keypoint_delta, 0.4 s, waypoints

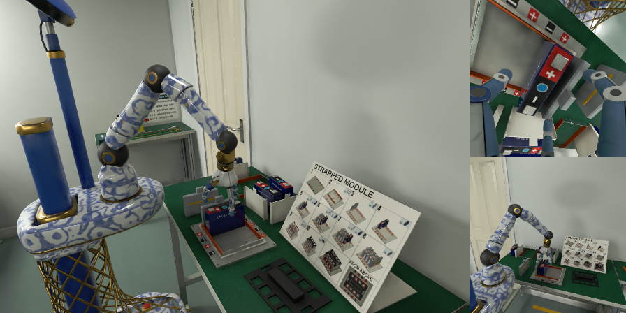R -72 539 1006, -11 98 15, -43 -19 88, 124, tips 0 -71 147, 60 35 147, -60 35 147. Base. Camera 665, -2 34 94, 100 6 0

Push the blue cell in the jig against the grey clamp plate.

R520524454460520590476415563t500499500i501500500m499500500 B500500500
